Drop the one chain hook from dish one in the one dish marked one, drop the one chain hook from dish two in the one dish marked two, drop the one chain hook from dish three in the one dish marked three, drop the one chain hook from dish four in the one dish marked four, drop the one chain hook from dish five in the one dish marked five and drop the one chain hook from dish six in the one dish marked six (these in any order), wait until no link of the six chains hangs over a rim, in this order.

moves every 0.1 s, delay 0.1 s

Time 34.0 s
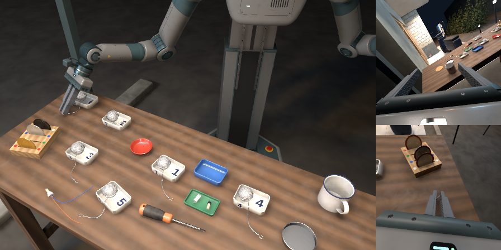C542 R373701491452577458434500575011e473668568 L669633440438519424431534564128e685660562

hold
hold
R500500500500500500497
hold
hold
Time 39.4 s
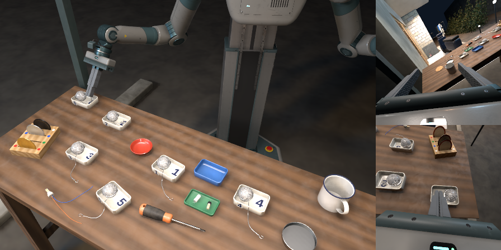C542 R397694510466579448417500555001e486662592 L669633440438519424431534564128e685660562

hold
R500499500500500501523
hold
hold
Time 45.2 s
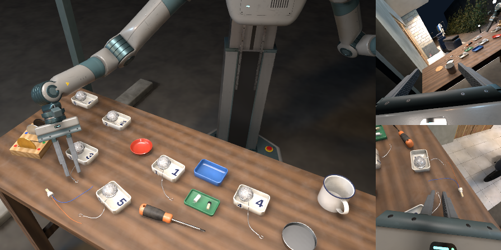C542 R407696407526581447410500456024e436644515 L669633440438519424431534564128e685660562

hold
hold
R499503499500500500488
R497507498
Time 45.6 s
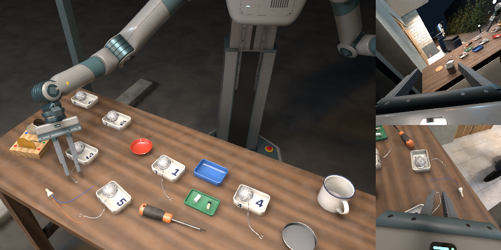C542 R407696408526581447410500456012e436644515 L669633440438519424431534564128e685660562

R496511496
R496511496500499500500
R497511497
R499509499
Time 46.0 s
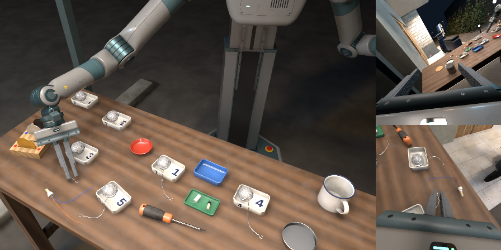C542 R406700406527581448410501456012e436643511 L669633440438519424431534564128e685660562

R500506500
hold
R500500501
hold
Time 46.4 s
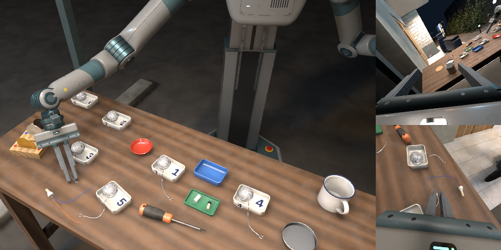C542 R406702406526581447410500455012e437643511 L669633440438519424431534564128e685660562

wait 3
R500499501
hold
hold
R500499501500500501497
hold
R500499501500500501497
R500499501500500500500
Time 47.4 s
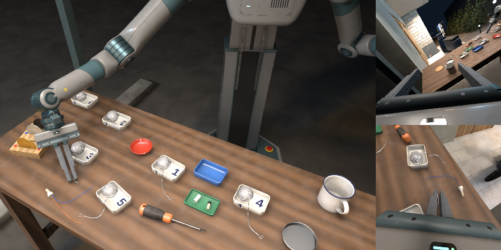C542 R406702406526581448410500455001e437643511 L669633440438519424431534564128e685660562

R500499500500500500497
hold
hold
hold
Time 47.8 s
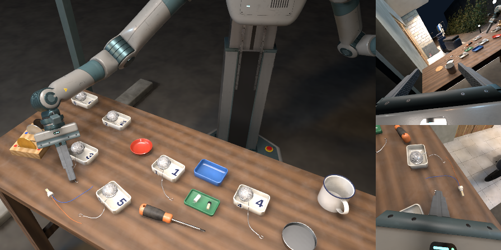C542 R406702406526581448410500456000e437643511 L669633440438519424431534564128e685660562

hold
R501490502
R501479504
R501462509499500500500e492497514
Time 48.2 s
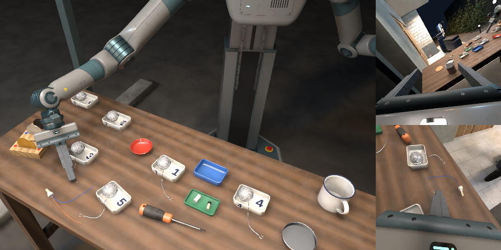C542 R406699406526581448410500456000e436642512 L669633440438519424431534564128e685660562

R501449515498500499500e489495521
R503442525497500498500e487495530
R505442533497500498500e487495538
R514454544497500498500e493502549
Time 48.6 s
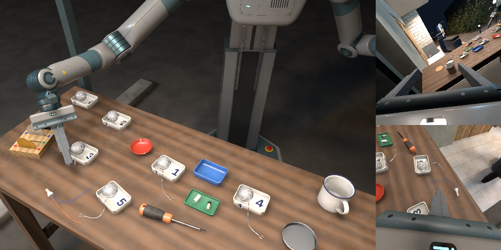C542 R406682413526579445410500456000e432641522 L669633440438519424431534564128e685660562

R522468550497499498500e500509555
R524482546497499498500
R520490536
R513495522
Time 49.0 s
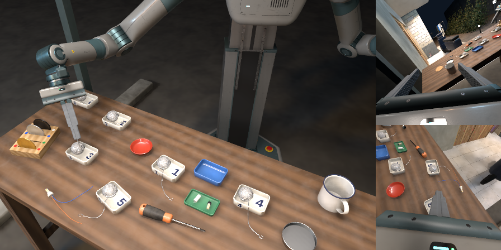C542 R413673428527577443410499456000e433644539 L669633440438519424431534564128e685660562

hold
hold
R501499502500500499500
hold
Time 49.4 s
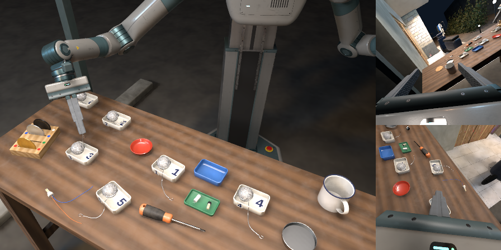C542 R414673430528577443410500456000e433645541 L669633440438519424431534564128e685660562

hold
R501499501
hold
hold
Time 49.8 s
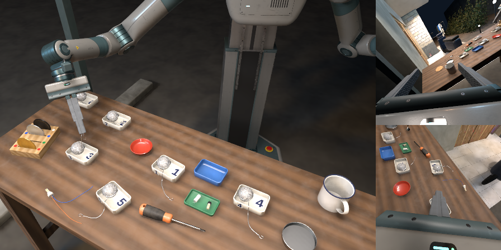C542 R414673430528577443410500456000e433645541 L669633440438519424431534564128e685660562

hold
R500507501
R501516501
R501530501
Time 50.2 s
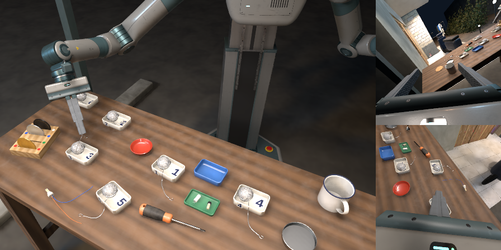C542 R414675430528577443410500456000e434645541 L669633440438519424431534564128e685660562

R501539501e514514500
R501542501
R501538501
R501531501
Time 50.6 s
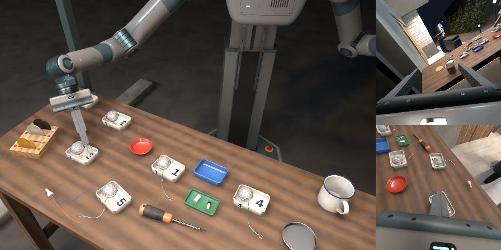C542 R415689430529577443410500456000e438650541 L669633440438519424431534564128e685660562

R500524502500500500500
R500514502
R500506501
hold
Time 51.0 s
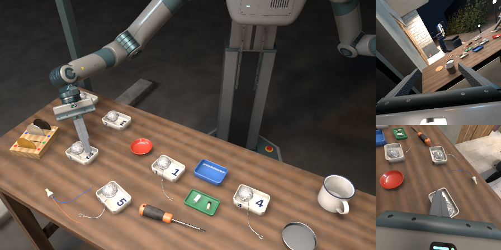C542 R415695430529577443410500456000e440651541 L669633440438519424431534564128e685660562

hold
hold
hold
hold
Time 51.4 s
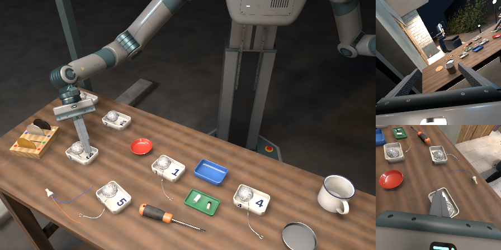C542 R415695430529577443410500456000e440651541 L669633440438519424431534564128e685660562

R501499501500500500524
hold
hold
hold
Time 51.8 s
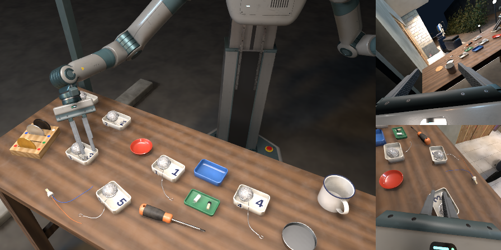C542 R415695430529577443410500456024e440651541 L669633440438519424431534564128e685660562

R500495501
R500486501
R500471501e494495501
R500454501e489490501
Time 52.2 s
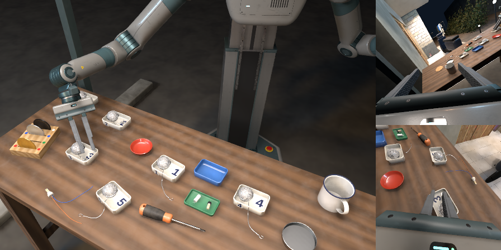C542 R414692430529577443410500456024e439650541 L669633440438519424431534564128e685660562

R501447501e487487500
R501452501
R501466501
hold
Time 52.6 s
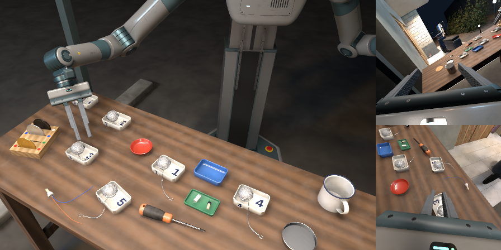C542 R415676430528577443410500456024e434646541 L669633440438519424431534564128e685660562

hold
hold
hold
R502500492499500500500
R503502481
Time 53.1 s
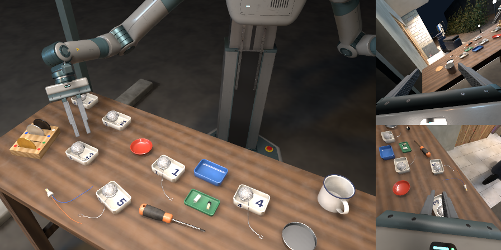C542 R415675430529577443410500456024e434645541 L669633440438519424431534564128e685660562

R506506464498500499500
R507509450e506503457
R509511440497501499500e510503447
R510512436497501499500e512501443
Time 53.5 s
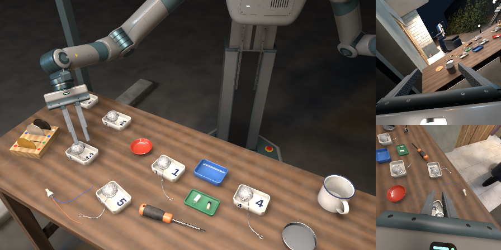C542 R416677417530576442410501456024e435646528 L669633440438519424431534564128e685660562

R510512435e514498441
R510512435497500499500e516495440
R510513435497500500500e517492439
R510515437497501500500e519489439
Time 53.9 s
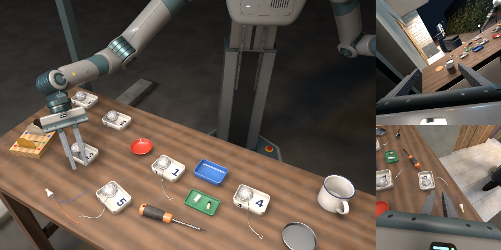C542 R419682395531573439410501456024e440644507 L669633440438519424431534564128e685660562

R509521442498501500500e520487442
R508527450498501500500e520486446
R506528463
R504525476
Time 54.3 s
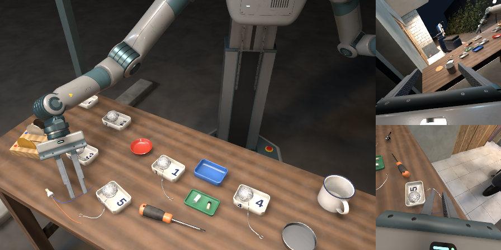C542 R422690376532572438410501456024e446640489 L669633440438519424431534564128e685660562

R502516488
hold
hold
hold
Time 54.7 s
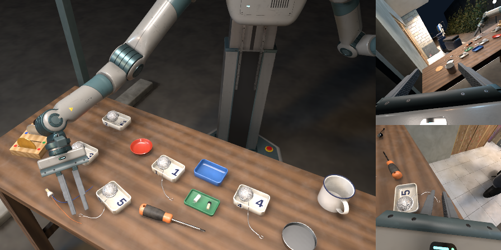C542 R422695371531571437410500456024e448638485 L669633440438519424431534564128e685660562

hold
R503504500500500500494
R505509500
R507512500501500501500
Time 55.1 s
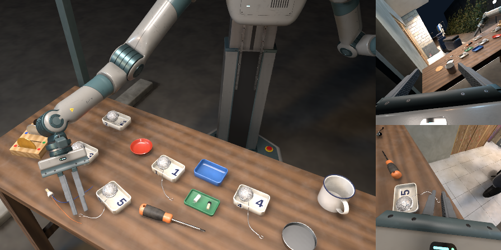C542 R423697371531571437410500456018e448638484 L669633440438519424431534564128e685660562

R507513500
R505512501
R502510501
R500506501
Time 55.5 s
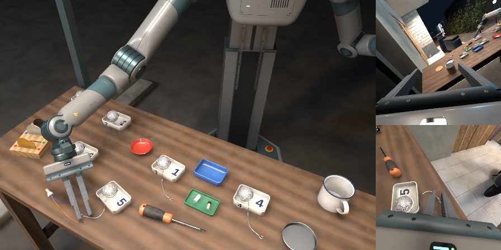C542 R425701370530572438410500456018e450639484 L669633440438519424431534564128e685660562

hold
hold
hold
R500500501
hold
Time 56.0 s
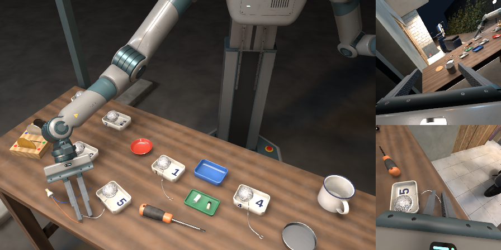C542 R425701370530572438410500456018e450639483 L669633440438519424431534564128e685660562

hold
R500500501500499500494
hold
hold
hold
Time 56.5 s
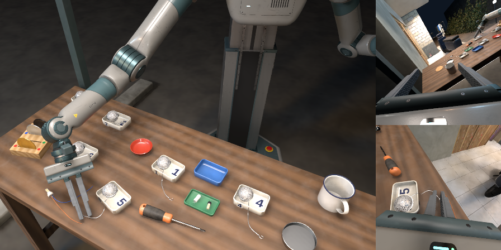C542 R425701371531572438410500455012e449638483 L669633440438519424431534564128e685660562

hold
hold
R499500501500501501497
R499500501500501501496
hold
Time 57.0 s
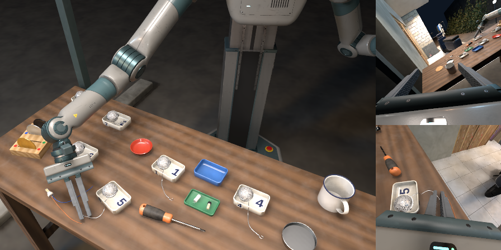C542 R425701371531572438410500456008e450639483 L669633440438519424431534564128e685660562

R499500500500500500497
hold
hold
hold
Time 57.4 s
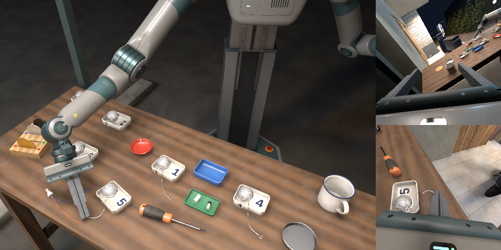C542 R425701371531572438410501456001e449638483 L669633440438519424431534564128e685660562

hold
R500493501
R501484501
R504469503500501501500
R506457505e495508516
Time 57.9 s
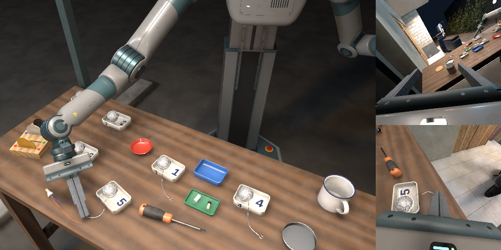C542 R425697371530572438410500456001e448639485 L669633440438519424431534564128e685660562

R510449508500502501500
R514446509501504500500
R525452513501504500500
R535461517501505500500e502516522
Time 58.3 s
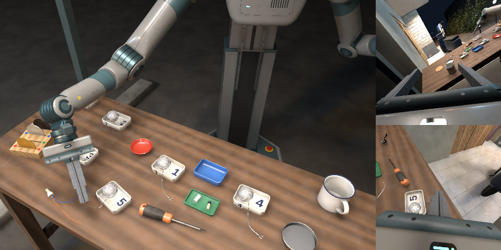C542 R429680373527573438408499460001e446643492 L669633440438519424431534564128e685660562

R545474519501504500500e508520522
R548483519502504500500e512521519
R541491516501503500500e512517514
R531495512501502500500
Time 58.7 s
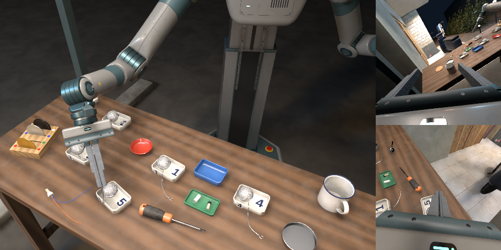C542 R444673379523575438406499465001e449649499 L669633440438519424431534564128e685660562

R518498507
hold
hold
hold
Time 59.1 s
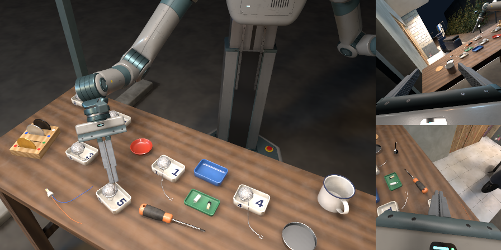C542 R448673381523575438406500465001e451651501 L669633440438519424431534564128e685660562

hold
hold
hold
hold
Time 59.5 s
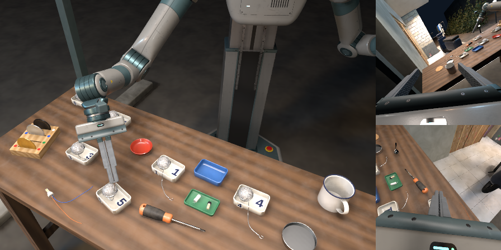C542 R448673381523575438406500465001e451651501 L669633440438519424431534564128e685660562

hold
R500507501
R501517501
R501531501
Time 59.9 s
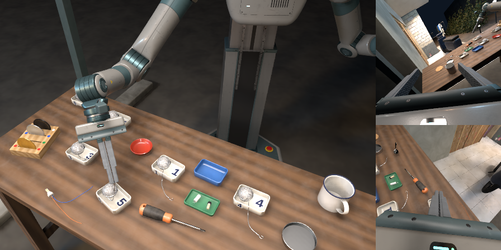C542 R448675381523575438406500465001e451652501 L669633440438519424431534564128e685660562

R501540502
R500543502e512512506
R500541502
R500532501
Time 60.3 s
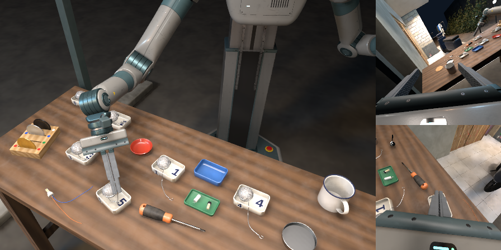C542 R449689381523575438406500465001e454655503 L669633440438519424431534564128e685660562

R500525501500501500500
R500515501
R500507501
hold
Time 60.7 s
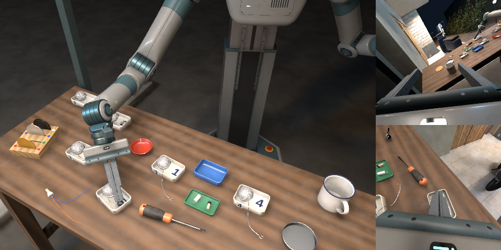C542 R449696381523575438406500466001e456656504 L669633440438519424431534564128e685660562

hold
R500499501
hold
hold
